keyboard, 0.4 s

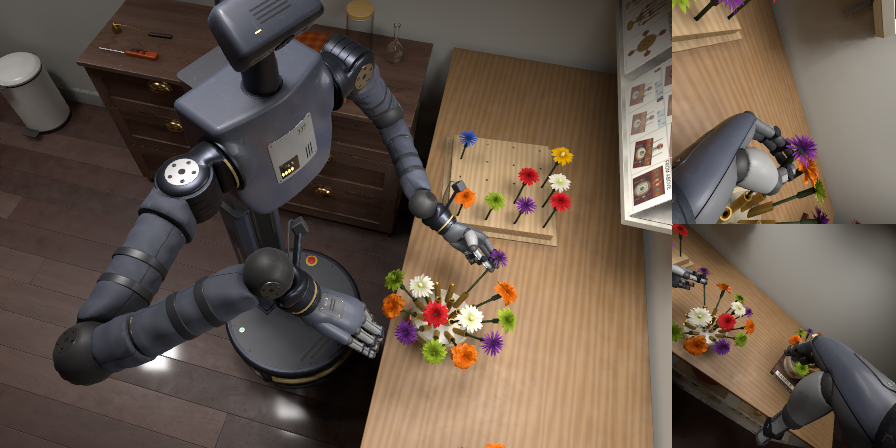R 1 836 318, 0 100 -1, 98 0 -20, 96, tips 15 -12 123, 21 106 124, 4 106 125, -13 107 122, -28 104 102. L 362 1091 570, 33 -3 -94, -78 -57 -26, 4, tips 15 -36 123, 23 -55 124, 6 -54 124, -10 -43 56, -22 -42 51. Base. Camera 2076, -1 84 54, 100 1 0

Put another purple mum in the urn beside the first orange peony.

L> a5 f8 s4 x4
